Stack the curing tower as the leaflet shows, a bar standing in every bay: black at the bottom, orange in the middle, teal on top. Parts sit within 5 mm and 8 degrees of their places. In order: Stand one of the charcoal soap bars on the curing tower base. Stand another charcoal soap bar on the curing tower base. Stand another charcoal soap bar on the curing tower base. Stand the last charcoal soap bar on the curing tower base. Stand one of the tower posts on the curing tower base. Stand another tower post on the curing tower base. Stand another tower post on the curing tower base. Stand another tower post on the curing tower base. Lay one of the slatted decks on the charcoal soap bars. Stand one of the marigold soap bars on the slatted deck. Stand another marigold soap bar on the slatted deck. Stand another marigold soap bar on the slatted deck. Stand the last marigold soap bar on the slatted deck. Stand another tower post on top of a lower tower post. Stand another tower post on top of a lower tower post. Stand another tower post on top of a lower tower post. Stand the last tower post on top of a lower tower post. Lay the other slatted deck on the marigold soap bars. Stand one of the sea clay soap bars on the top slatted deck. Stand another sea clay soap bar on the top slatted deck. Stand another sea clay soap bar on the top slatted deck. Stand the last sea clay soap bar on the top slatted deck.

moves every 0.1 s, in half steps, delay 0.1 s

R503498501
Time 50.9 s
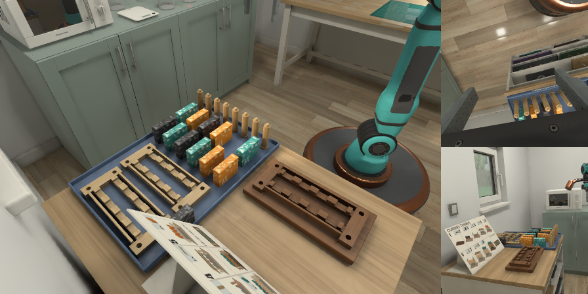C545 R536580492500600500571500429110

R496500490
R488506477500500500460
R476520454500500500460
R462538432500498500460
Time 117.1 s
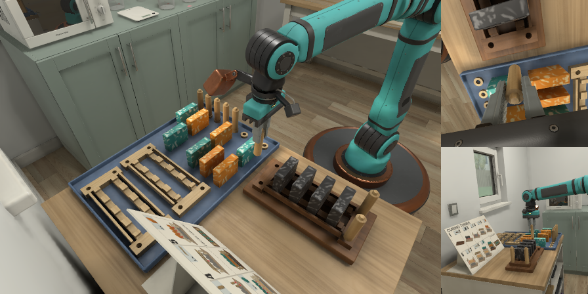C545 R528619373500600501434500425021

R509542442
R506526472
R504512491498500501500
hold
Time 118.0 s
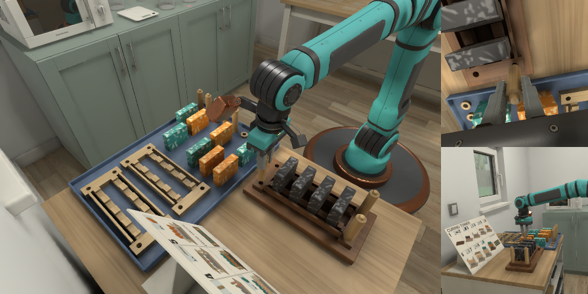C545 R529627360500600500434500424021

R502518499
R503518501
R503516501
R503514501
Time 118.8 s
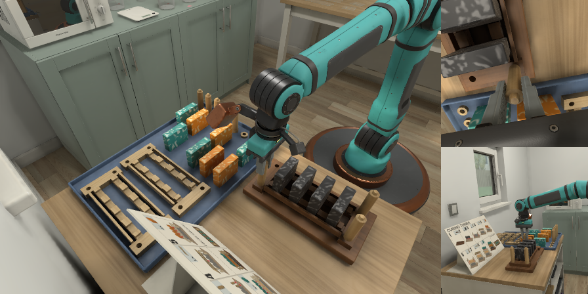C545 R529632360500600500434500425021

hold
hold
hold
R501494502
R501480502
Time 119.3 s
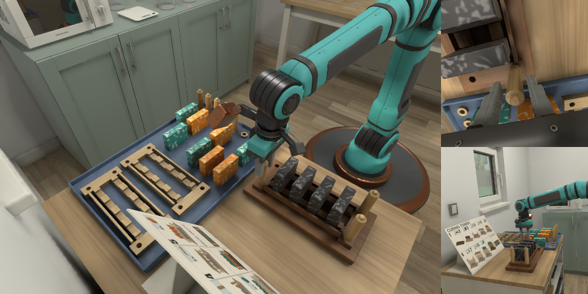C545 R529632360500600500434500425035

R501462502
R500440504
R499432513
R492442540
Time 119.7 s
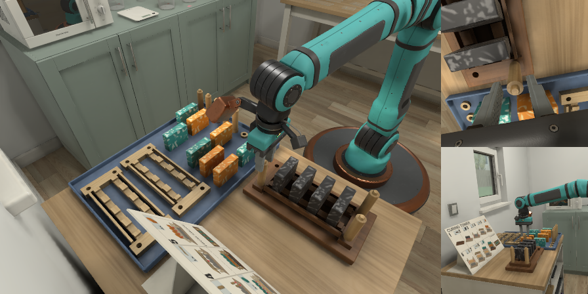C545 R529626360500600500434500425035

R487462572
R480480603
R476488619500502500500
R473492629
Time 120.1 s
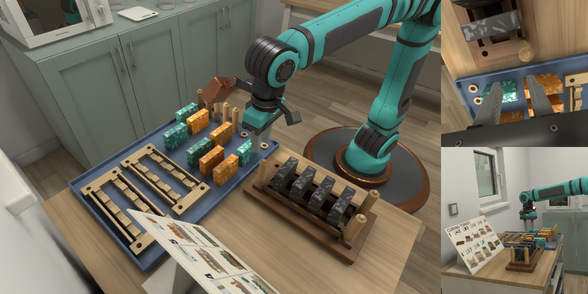C545 R527620373500600500434500425035

R473496629
R473500629
R473502629
R474508630
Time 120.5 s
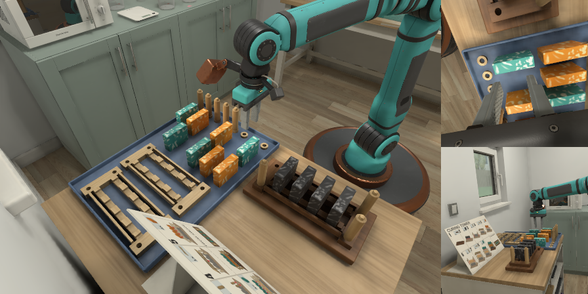C545 R521619395500600499434499425035

R473510629503502501500
R475514625
R477520617
R484526591
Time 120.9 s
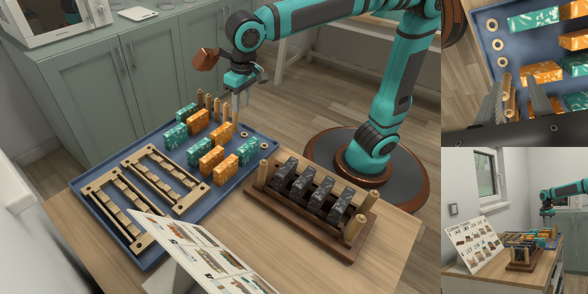C545 R516622416500600500433500426035

R489528561
R495520529
hold
hold
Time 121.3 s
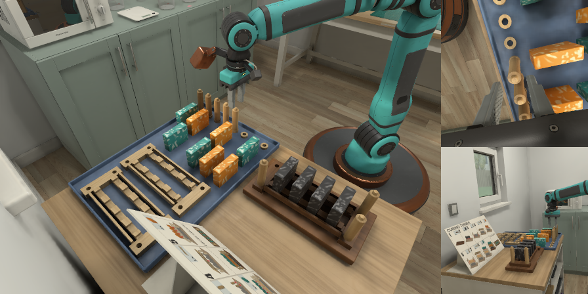C545 R514626427500600500433500426035

R503496501
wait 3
R502512499
R502530499
R502550499
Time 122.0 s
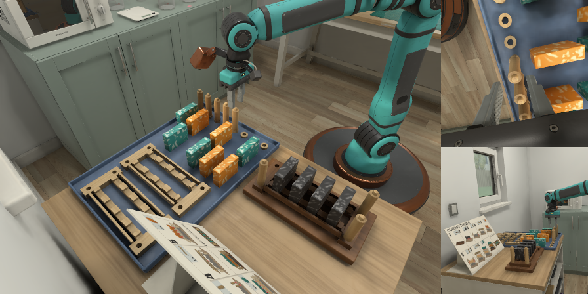C545 R514627427500600500433500426035

R503558501
R504552500
R504538500
R503520501
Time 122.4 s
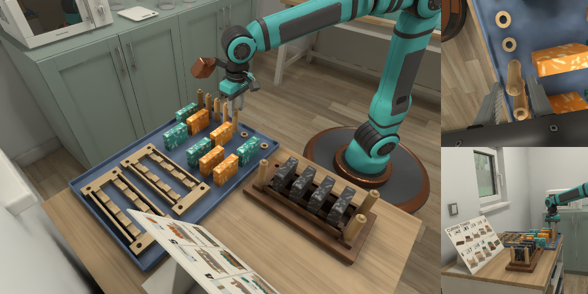C545 R514636427500600500433500426035

hold
hold
R502498499498502501465
hold
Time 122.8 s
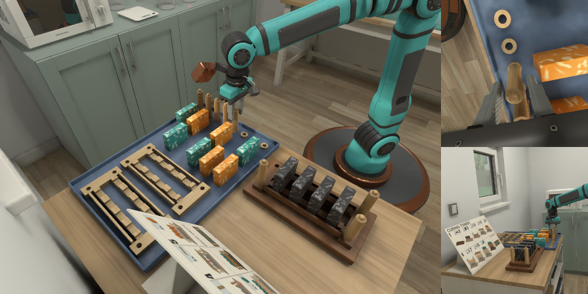C545 R514639427500600500433500426035

hold
R503496501500500500500
R503494501
R503480501
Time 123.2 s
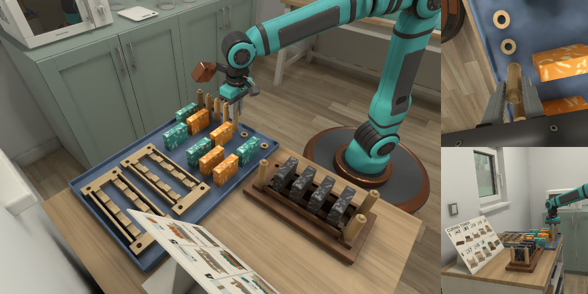C545 R514639427500600500433500426021

R503458498
R510428489
R517404475
R533400451500498500500
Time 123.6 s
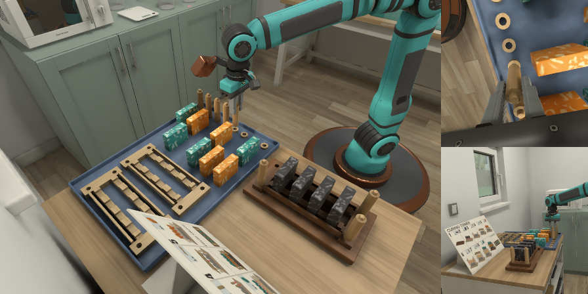C545 R514631426500600500433500426021

R544408427
R554434406
R562456392
R568478386
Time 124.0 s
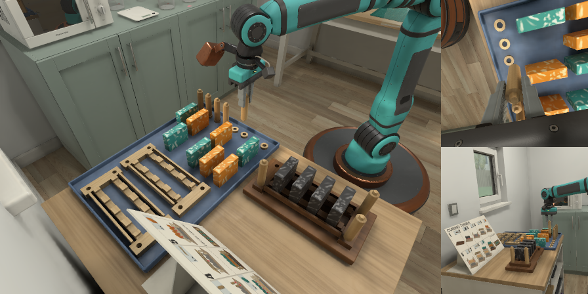C545 R522617413500600500433500426021

R569494385500498500500
R568510386
R566522387
R564534391497498499500
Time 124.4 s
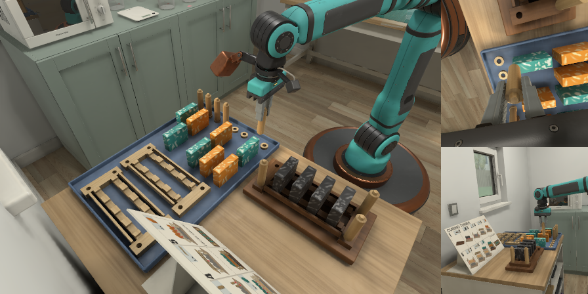C545 R533617394500600501434500425021

R560544400
R546546423
R532542449
R516528476
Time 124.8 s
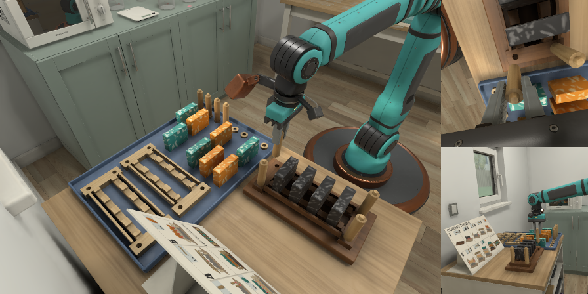C545 R542624378500600500434500424021

hold
hold
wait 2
R501506502
R501512502
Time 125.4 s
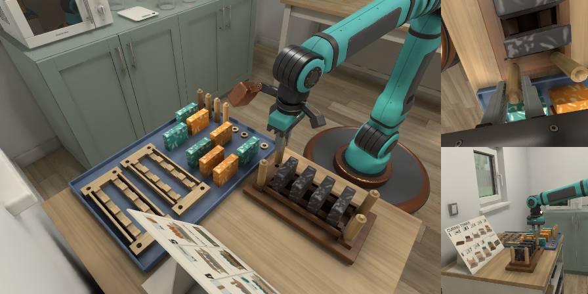C545 R543627376500600500434500425021

R501518502
R501516502
R503516501
R503516501
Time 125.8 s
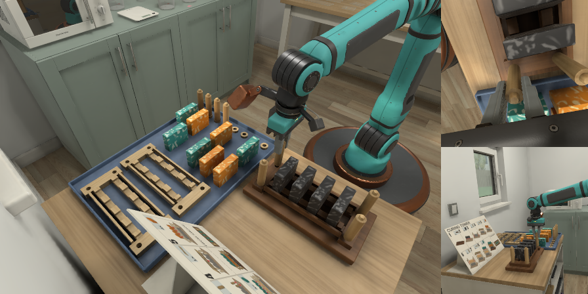C545 R543630376500600500434500425021

R503512501
hold
hold
R500500500500500500514
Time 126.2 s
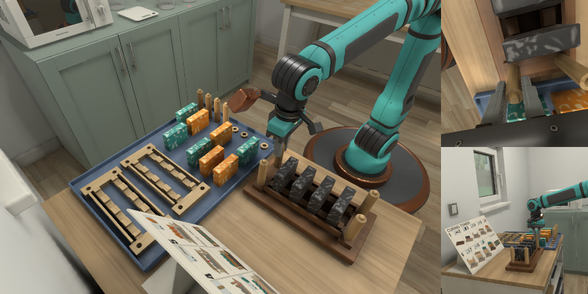C545 R543632376500600500434500425021

hold
hold
R503496501
R503494501
